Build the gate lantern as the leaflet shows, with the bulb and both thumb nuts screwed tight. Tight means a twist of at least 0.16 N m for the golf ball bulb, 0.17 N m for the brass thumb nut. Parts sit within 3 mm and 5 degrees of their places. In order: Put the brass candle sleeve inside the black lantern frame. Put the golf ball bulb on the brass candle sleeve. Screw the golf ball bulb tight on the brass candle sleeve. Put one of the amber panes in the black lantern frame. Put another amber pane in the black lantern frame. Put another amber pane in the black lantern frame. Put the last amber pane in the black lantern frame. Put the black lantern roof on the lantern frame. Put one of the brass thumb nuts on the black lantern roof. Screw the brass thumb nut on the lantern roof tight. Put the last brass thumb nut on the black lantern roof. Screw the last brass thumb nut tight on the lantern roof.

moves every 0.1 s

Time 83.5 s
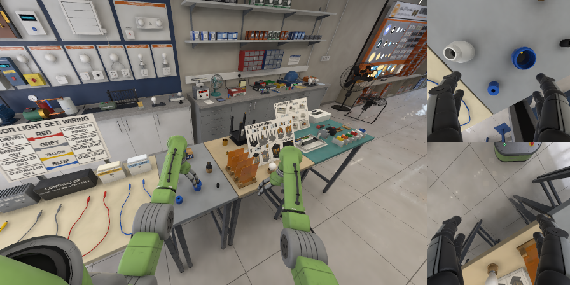C537 R576662357500600500402500520126t518426647i518574647m482574647r482426647e562626285 L458662375500600500598500480126t518574647i518426647m482426647r482574647e456615299 E512536

R500499498 L500499499
R500497498 L500497499
R500490499e500491502 L500491498e500491502
R500482499e500483502 L500482498e500483501
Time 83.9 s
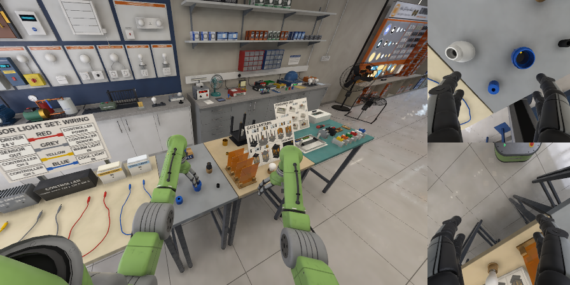C537 R576662357500600500402500520126t518426647i518574647m482574647r482426647e562626285 L458662375500600500598500480126t518574647i518426647m482426647r482574647e456614299 E512536

R500474498e500476502 L500475498e500477502
R500472497e500474502 L500472498e500475503
R500474498e500475502 L500474499e500475503
R500476498e500476502 L500475499e500476502
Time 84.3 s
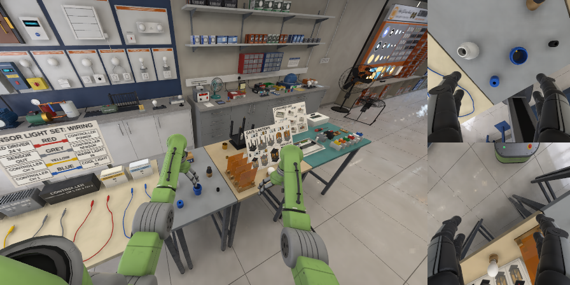C537 R576661357500600500402500520126t518426647i518574647m482574647r482426647e562627286 L458661376500600500598500480126t518574647i518426647m482426647r482574647e456615300 E512536

R500476499e500476502 L500477499e500477502
R500476499e500476502 L500476499e500476502
R500479499e500479501 L500480499e500478501
R500486498e500485501 L500486498e500484501
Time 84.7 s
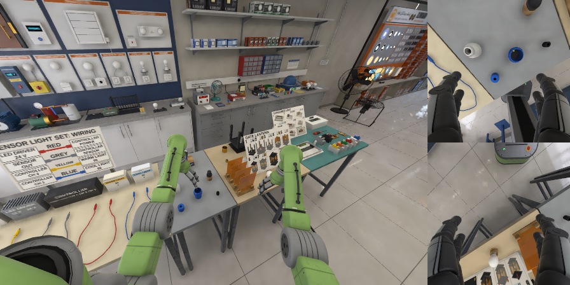C537 R576661357500600500402500520126t518426647i518574647m482574647r482426647e562626285 L458661375500600500598500480126t518574647i518426647m482426647r482574647e456615299 E512536

hold
hold
hold
hold
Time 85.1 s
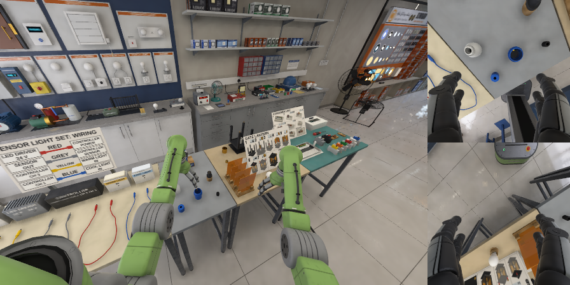C537 R576662357500600500402500520126t518426647i518574647m482574647r482426647e562626285 L458662375500600500598500480126t518574647i518426647m482426647r482574647e456614299 E512536

hold
R513494488500503500500 L501482499t500495500i500505500m500505500r500495500
R528489476500506500500e511492484 L501465499500501500500t500490500i500510500m500510500r500490500
R540486467501509500500e515486477 L501458499501502500500t500488500i500512500m500512500r500488500
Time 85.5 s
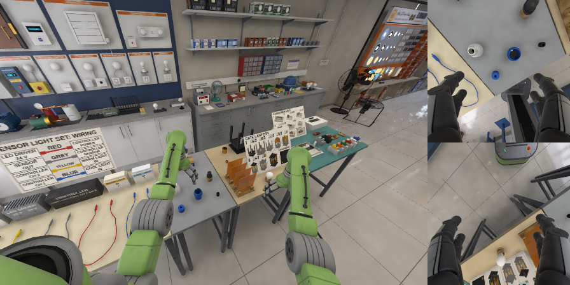C537 R584660351500600500403500525126t518426647i518574647m482574647r482426647e565626281 L458654375500600500598500479118t518567647i518433647m482433647r482567647e456611299 E512536

R545485463500511500500e515481475 L501465498t500490500i500511500m500511500r500489500
R547485461500514500500e516479476 L501479498t500493500i500511500m500511500r500489500
R547483462499516500500e515476478 L500491500t500495500i500511500m500511500r500489500e500489504
R546484463499517500500e515474479 Lt500495500i500511500m500511500r500489500
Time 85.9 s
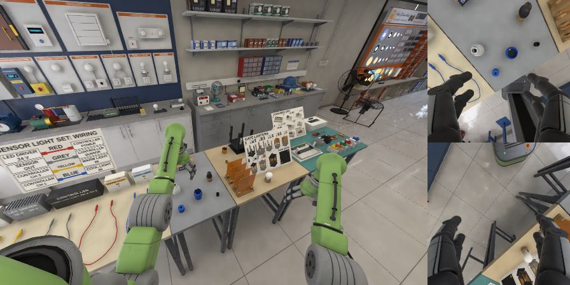C537 R603654336500600501410500544126t518426647i518574647m482574647r482426647e570618271 L458647376500600500598500479095t518557647i518447647m482447647r482553647e456605301 E512536

R546484464499518500500e515474481 Lt500494500i500511500m500511500r500489500
R546484463500518500500e516479483 Lt500493500i500504500m500504500r500496500
R546484462500519500500 Lt500492500i500504500m500504500r500496500
R546484462499519500500 Lt500491500i500504500m500504500r500496500
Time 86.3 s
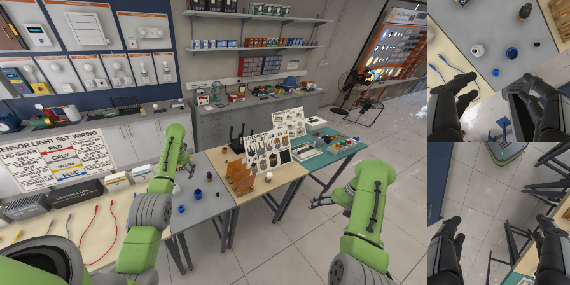C537 R622648321499600501426499567126t518426647i518574647m482574647r482426647e577609263 L458647376500600500598500479079t518549647i518454647m482454647r482546647e456604301 E512536

R547483462499519499500 Lt500499500i500507500m500507500r500493500
R547484463499518499500 Lt500488499i500524496m500524496r500476496
R546484463500518499500 Lt500499500i500501500m500501500r500499500
R545484463500517500500 Lt500500499i500497500m500497500r500503500
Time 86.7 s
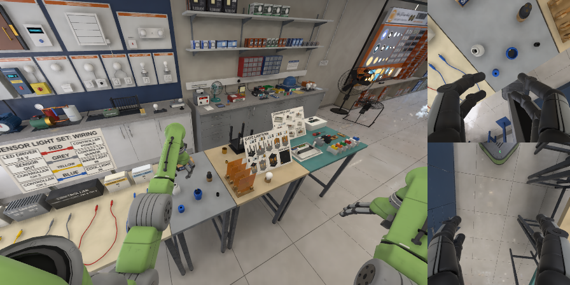C537 R642642306500600501446499584126t518426647i518574647m482574647r482426647e585603258 L458647376500600500598500479059t518541647i518466646m482466646r482534646e455604301 E512536

R545484463500516500500 Lt500503500i500488501m500488501r500512501
R545484462499514499500
R544484463499512499500e528490493 Li500497500m500497500r500503500
R537486469500509499500
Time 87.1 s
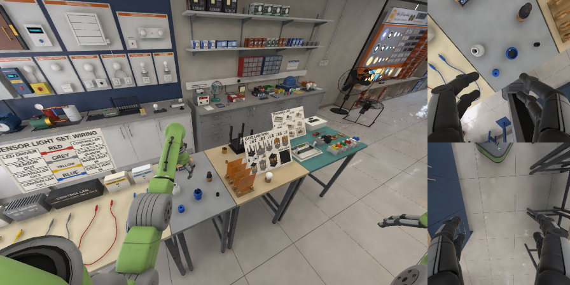C537 R661635291499600500463500593126t518426647i518574647m482574647r482426647e596597255 L458647376500600500598500479070t518543647i518457646m482457646r482543646e455604301 E512536

R528489476500507499500
R514493487 L499499499
hold
R498498499
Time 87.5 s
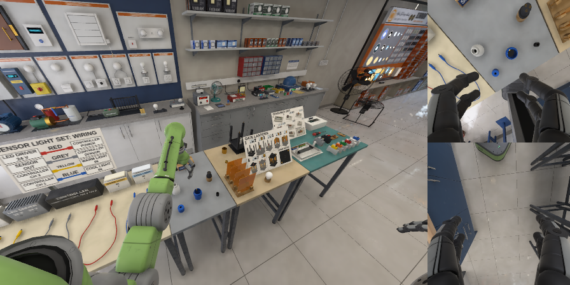C537 R666633287499600500467500594126t518426647i518574647m482574647r482426647e601594254 L458647376500600500598500479070t518543647i518457646m482457646r482543646e455604301 E512536

hold
hold
hold
L499499498
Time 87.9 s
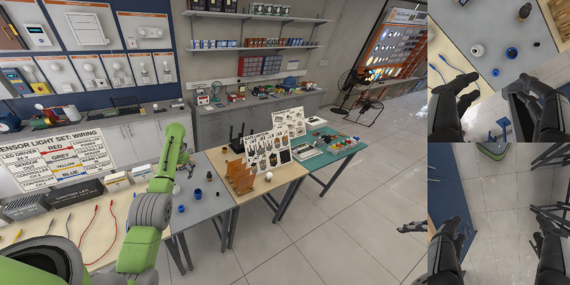C537 R667633287500600500467500594126t518426647i518574647m482574647r482426647e601594253 L458647376500600500598500479070t518543647i518457646m482457646r482543646e456604301 E512536

R498498498 L499499497
L498499498
hold
L498499499
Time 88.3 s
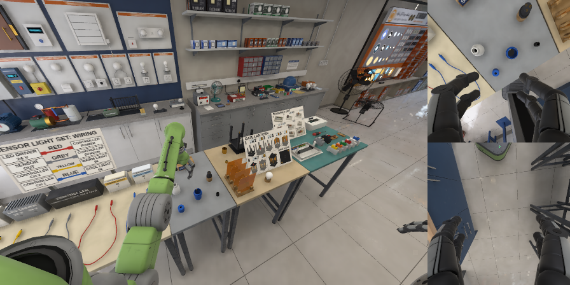C537 R666633287500600500467500594126t518426647i518574647m482574647r482426647e601594253 L458646376500600500598500479070t518543647i518457646m482457646r482543646e455604301 E512536

hold
B501499501
B503495503
B506490506
B510484509
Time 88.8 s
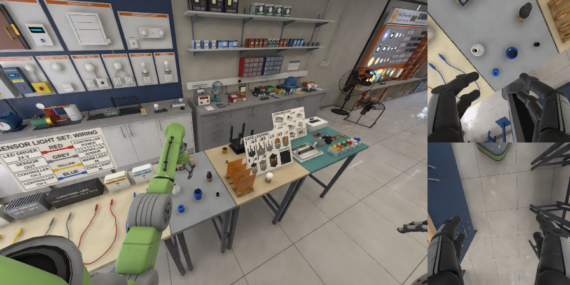C537 R667632287500600500467500594126t518426647i518574647m482574647r482426647e602594254 L458646376500600500598500479070t518543647i518457646m482457646r482543646e457604301 E512536

B514478513
B518473516
B522468520
B525463522
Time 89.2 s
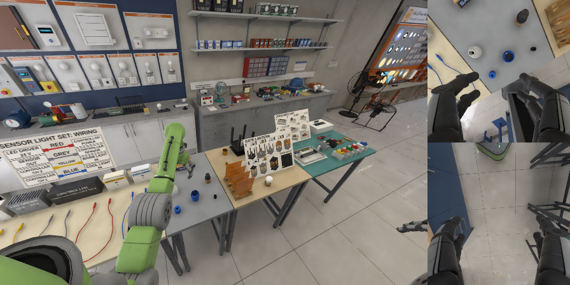C537 R667633287500600500467500594126t518426647i518574647m482574647r482426647e602594254 L458646376500600500598500479070t518543647i518457646m482457646r482543646e456604302 E512536

B528459525
B530455527
B533451530
B535448532
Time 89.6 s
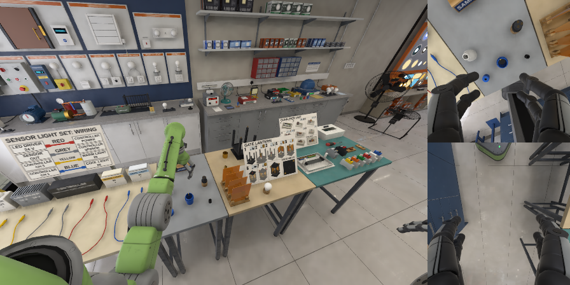C537 R667633287500600500467500594126t518426647i518574647m482574647r482426647e602594254 L458646376500600500598500479070t518543647i518457646m482457646r482543646e456604301 E512536

B538445534
B539442535
B541440537
B542439538
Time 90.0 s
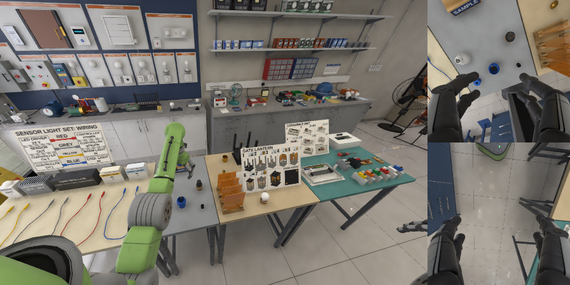C537 R667633287500600500467500594126t518426647i518574647m482574647r482426647e601594254 L458646376500600500598500479070t518543647i518457646m482457646r482543646e455604301 E512536

B543438538
B543437538
B544436539
B544437539
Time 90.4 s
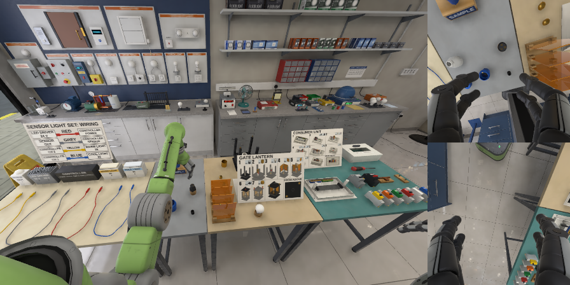C537 R666633287500600500467500594126t518426647i518574647m482574647r482426647e601594254 L458646376500600500598500479070t518543647i518457646m482457646r482543646e455604301 E512536

B543438538
B541439537
B540440536
B539443535
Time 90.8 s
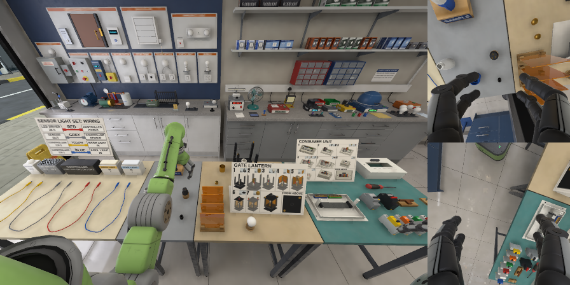C537 R666633287500600500467500594126t518426647i518574647m482574647r482426647e600594253 L457646376500600500598500479070t518543647i518457646m482457646r482543646e455604301 E512536

B537446533
B535450531
B532453529
B529456527
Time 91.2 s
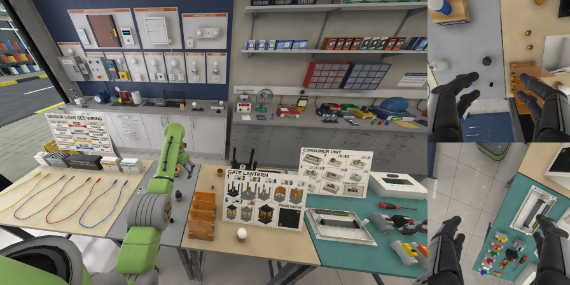C537 R666633287500600500467500594126t518426647i518574647m482574647r482426647e602594255 L457646376500600500598500479070t518543647i518457646m482457646r482543646e456604301 E512536

B526460524
B523465521
B520470518
B516475515
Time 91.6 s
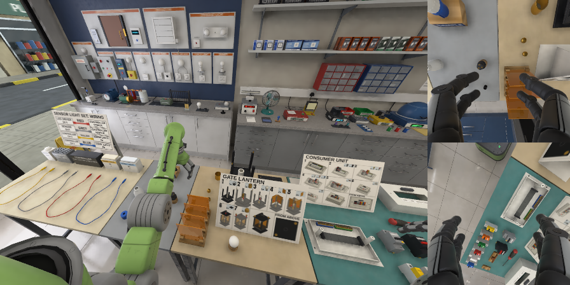C537 R666633287500600500467500594126t518426647i518574647m482574647r482426647e600594253 L457646376500600500598500479070t518543647i518457646m482457646r482543646e454604300 E512536

B513481512
B509486509
B506492505
B503497502
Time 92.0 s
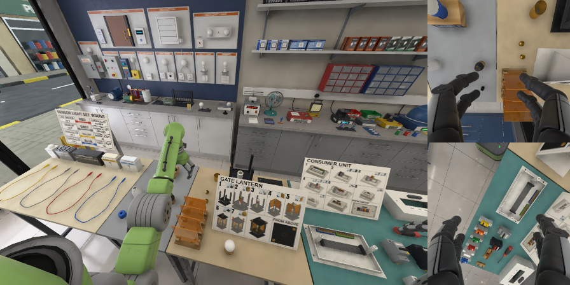C537 R666633286500600500467500594126t518426647i518574647m482574647r482426647e600594253 L457646375500600500598500479070t518543647i518457646m482457646r482543646e454604300 E512536

B508500500
B517500500
B529500500
B538500500
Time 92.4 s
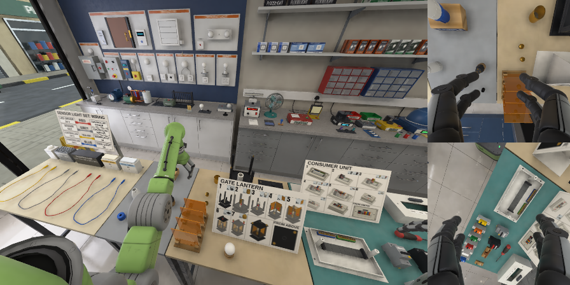C536 R667632288500600501467499594126t518426647i518574647m482574647r482426647e602595257 L458646377500600501598500479070t518543647i518457646m482457646r482543646e456604305 E512536

B545500499
B548500500
B547500500
B544500500
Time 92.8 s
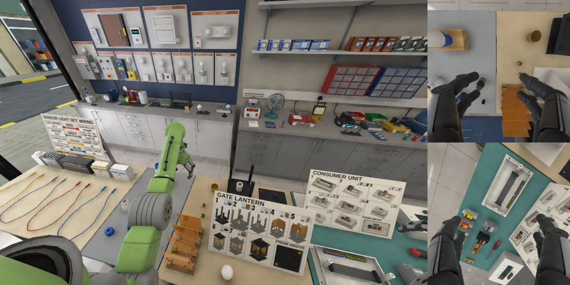C537 R666633287500600500467500594126t518426647i518574647m482574647r482426647e600594252 L458647376500600500598500479070t518543647i518457646m482457646r482543646e455603299 E512536

B538500499
B529500500
B518500500
R498499497
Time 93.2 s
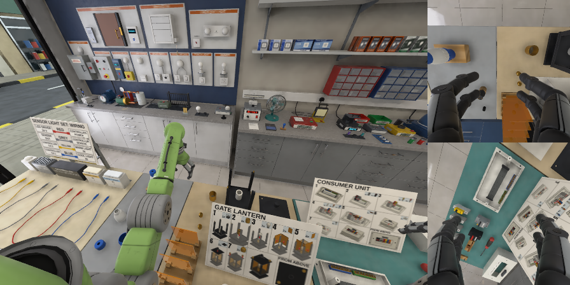C537 R666633286500600500467500594126t518426647i518574647m482574647r482426647e601594251 L458647375500600500598500479070t518543647i518457646m482457646r482543646e455603298 E512536

hold
hold
hold
hold
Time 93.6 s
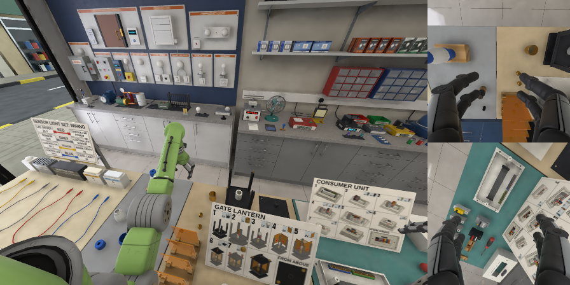C536 R666633287500600500467500594126t518426647i518574647m482574647r482426647e601594254 L458646376500600501598500479070t518543647i518457646m482457646r482543646e455604301 E512536

hold
hold
hold
hold
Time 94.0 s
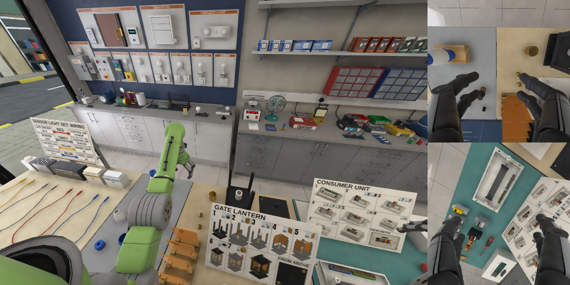C537 R666633287500600500467500594126t518426647i518574647m482574647r482426647e601594253 L458647376500600500598500479070t518543647i518457646m482457646r482543646e455604300 E512536

hold
hold
E493510
E477533
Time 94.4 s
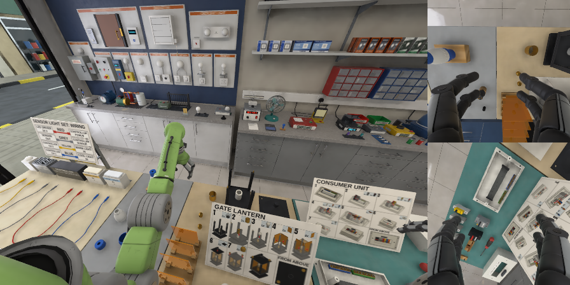C537 R666633288500600500466500594126t518426647i518574647m482574647r482426647e601594254 L457646376500600500598500479070t518543647i518457646m482457646r482543646e455604301 E512536

E457561
E446577
E450571
E467547
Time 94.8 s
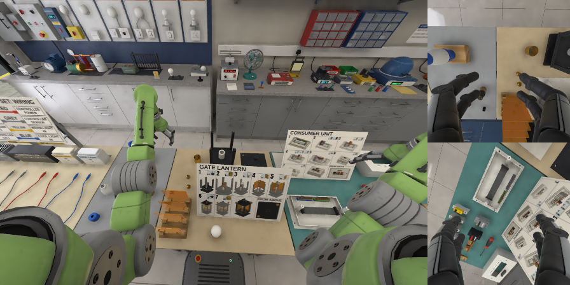C552 R652627320500600500449500586126t518426647i518574647m482574647r482426647e594588274 L430640366500600500600500498070t518543647i518457646m482457646r482543646e442597292 E501551

hold
hold
hold
hold
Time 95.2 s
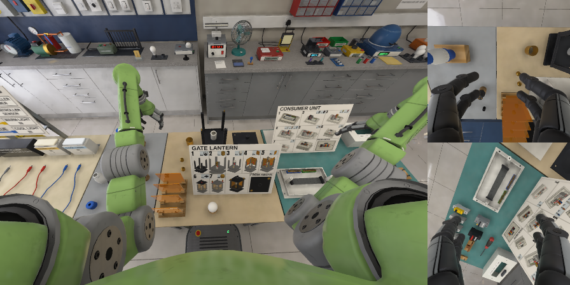C557 R646625329500600500444500583126t518426647i518574647m482574647r482426647e591587281 L422639363500600500600500504070t518543647i518457646m482457646r482543646e438596290 E498556

hold
hold
L509511501500499500500
L519523505
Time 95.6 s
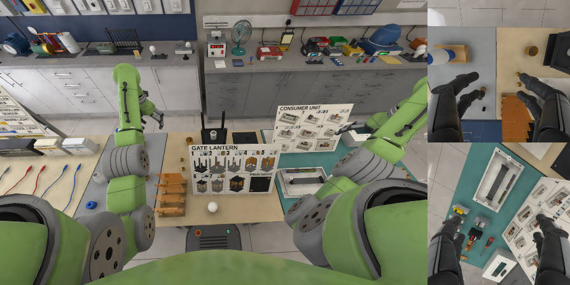C557 R646625329500600500444500583126t518426647i518574647m482574647r482426647e591587280 L423640363500600500600500504070t518543647i518457646m482457646r482543646e439597290 E498556

L528533507500498500500
L531536509500496500500
L533540509500495500500
L533541510501495500500
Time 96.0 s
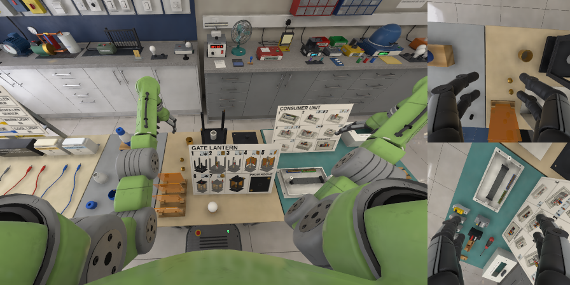C557 R646625329500600500444500583126t518426647i518574647m482574647r482426647e591587280 L436655367500600499600501509070t518543647i518457646m482457646r482543646e444603292 E498556

L533541509501495500500
L533540509501495499500
L533540509501496499500
L531538509501496500500
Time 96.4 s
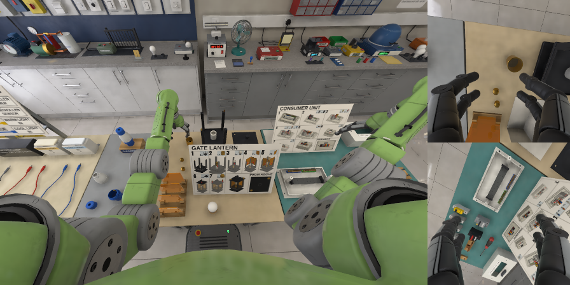C557 R646625329500600500444500583126t518426647i518574647m482574647r482426647e591587280 L449672372500600499599500516070t518543647i518457646m482457646r482543646e450609295 E498556

L523534506
L514527504502498500500
Re501499501 L506516501e503510501
Le500506500
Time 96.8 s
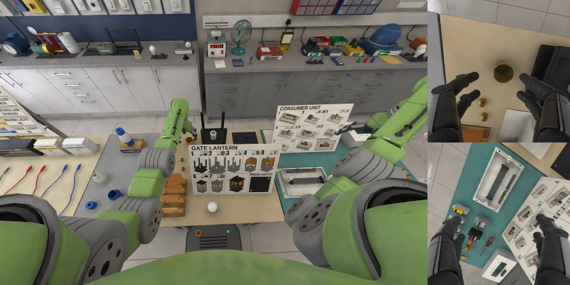C557 R646625329500600500444500583126t518426647i518574647m482574647r482426647e591586280 L457683374499600499598501519070t518543647i518457646m482457646r482543646e453611297 E498556

hold
hold
hold
hold
hold
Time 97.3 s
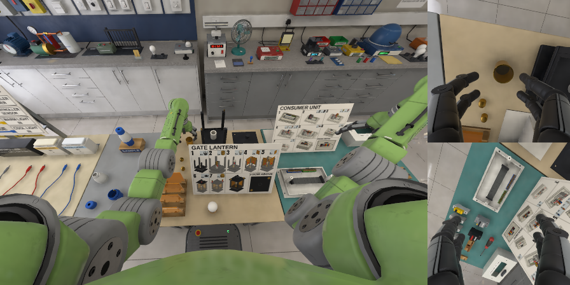C557 R646624329500600500444500583126t518426647i518574647m482574647r482426647e591586280 L457683375500600500598500519070t518543647i518457646m482457646r482543646e453612297 E498556

hold
L498499499
hold
hold
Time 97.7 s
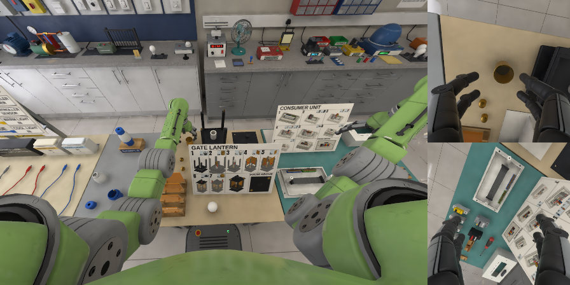C557 R646624329500600500444500583126t518426647i518574647m482574647r482426647e591586280 L456683375500600500598500519070t518543647i518457646m482457646r482543646e453612297 E498556

hold
L500500500500508499500
L501500501500517499500
L500499501500522500500
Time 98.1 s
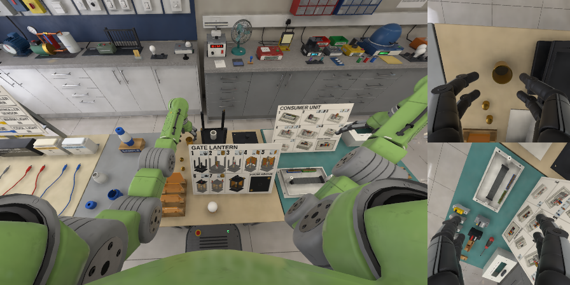C557 R646624329500600500444500583126t518426647i518574647m482574647r482426647e591586280 L457683375500600500600500508070t518543647i518457646m482457646r482543646e453612298 E498556

L500500500500523500500
L500500500500523500500
L500500500500523500500
L500499501500523500500
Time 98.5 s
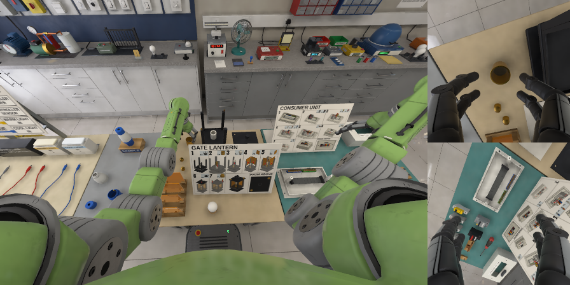C557 R646624329500600500444500583126t518426647i518574647m482574647r482426647e591586280 L457683376500600500596500471070t518543647i518457646m482457646r482543646e453612299 E498556

L500500501500523500500
L501501500500523499500
L501501500500522499500
L500503501500518500500
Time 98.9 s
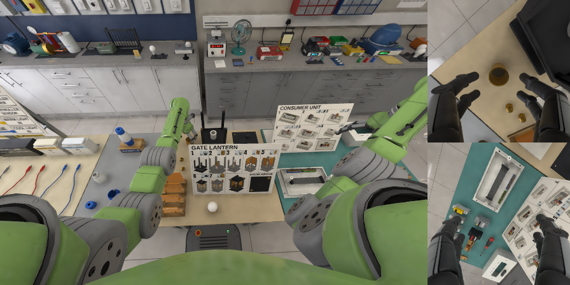C557 R646624329500600500444500583126t518426647i518574647m482574647r482426647e591586280 L458684377500600499581499442070t518543647i518457646m482457646r482543646e453612300 E498556

L501506502501514500500
L501513501501508500500
L500518500
L500520499
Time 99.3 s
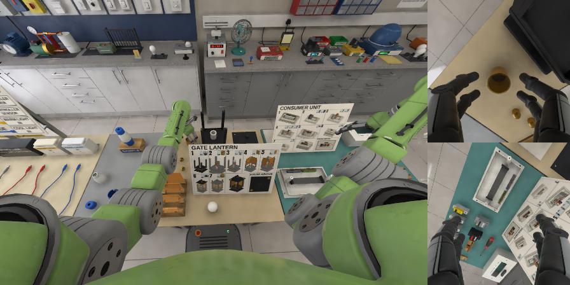C557 R646624329500600500444500583126t518426647i518574647m482574647r482426647e591586280 L458690378500600500575500434070t518543647i518457646m482457646r482543646e453613301 E498556

L499517499
L499510499
L499503499
hold
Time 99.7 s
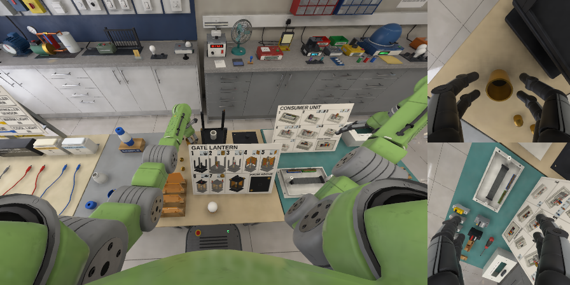C557 R646624329500600500444500583126t518426647i518574647m482574647r482426647e591586280 L458694378500600500575500434070t518543647i518457646m482457646r482543646e454614302 E498556

hold
hold
hold
Lt500494500i500506500m500506500r500494500
Lt500489500i500511500m500511500r500489500
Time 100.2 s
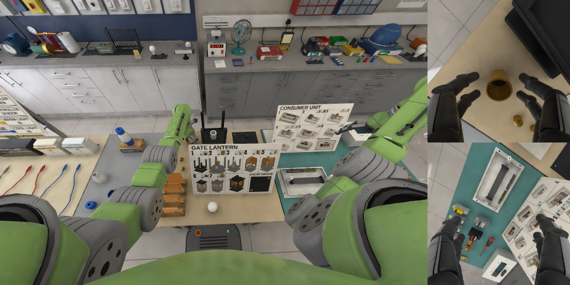C557 R646624329500600500444500583126t518426647i518574647m482574647r482426647e591586280 L458694378500600500575500434065t518541647i518460646m482459646r482540647e454614302 E498556

L500499498t500488500i500512500m500512500r500488500
Lt500488500i500512500m500512500r500488500
Lt500488500i500512500m500512500r500488500
Lt500488500i500512500m500512500r500488500
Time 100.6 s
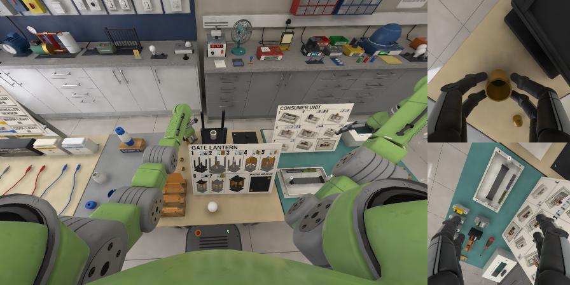C557 R646624329500600500444500583126t518426647i518574647m482574647r482426647e591586280 L459694378500600500575500434039t518527647i518472647m482472647r482528647e454614302 E498556

Lt500488500i500512500m500512500r500488500
Lt500498499i500502499m500502499r500498499
Lt500494497i500509496m500510496r500492496
Lt500488494i500518492m500519492r500483492
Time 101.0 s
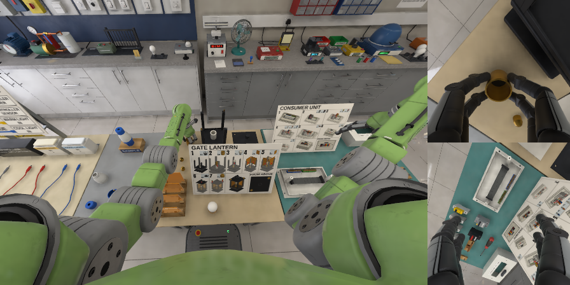C557 R646624329500600500444500583126t518426647i518574647m482574647r482426647e591586280 L459694378500600500575500434027t519521646i518479646m482478646r482521646e454614302 E498556

Lt500484494i500522492m500523491r500479492
Li500520493m500521492
Lm500521492
Lt499487495
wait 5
L499498498
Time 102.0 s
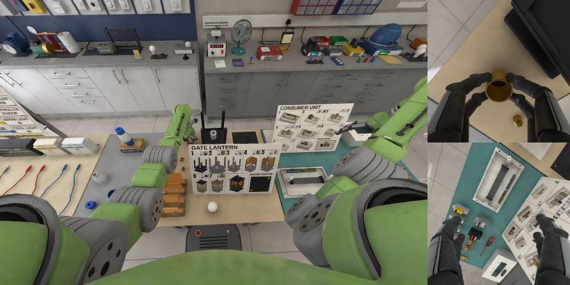C557 R646624329500600500444500583126t518426647i518574647m482574647r482426647e591586280 L459694378500600500575500434023t519519645i518481645m482479646r482520645e454614302 E498556

hold
hold
hold
L498484498500501500500
L497468498500502500500e499495497
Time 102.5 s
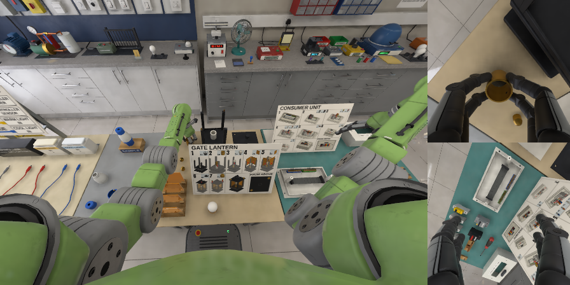C557 R646624329500600500444500583126t518426647i518574647m482574647r482426647e591586280 L458692377500600500575500434023t519519645i518481645m482479646r482520645e454614301 E498556

L494455497500505500500e497494497
L493449496499509500500
L497445496499512499500
L505444497499514499500
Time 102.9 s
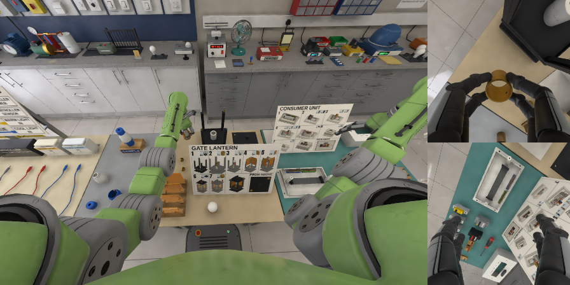C557 R646625329500600500444500583126t518426647i518574647m482574647r482426647e591586280 L457673377500600501567500426022t519519645i518481645m482479646r482520645e453611299 E498556

L515447499499515500500
L524449501499517500500
L533455501499518500500
R499499499 L540461501499518500500
